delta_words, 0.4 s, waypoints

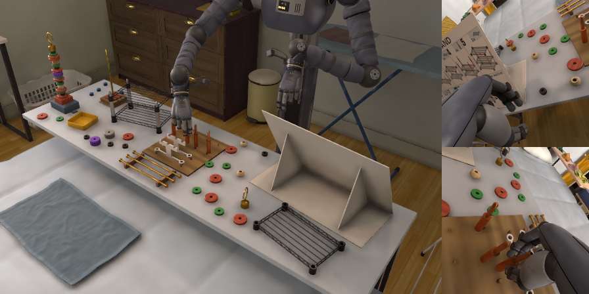R -129 906 1428, 0 100 0, 11 0 -99, 10, tips 15 35 124, 23 60 125, 6 60 125, -10 40 61, -21 39 55. L 247 806 1462, 0 100 0, 34 0 94, 28, tips 15 -25 124, 24 -68 125, 6 -68 125, -10 -40 66, -21 -39 60. Base. Camera 982, 0 57 82, 100 0 0

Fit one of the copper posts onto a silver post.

R left 48 up 65 away 5 cw 3 close 10t501509498i499495499m500494498r500501496l500501497 L right 0 open 1t499500500m500500500r500500500l499500499 B500500500
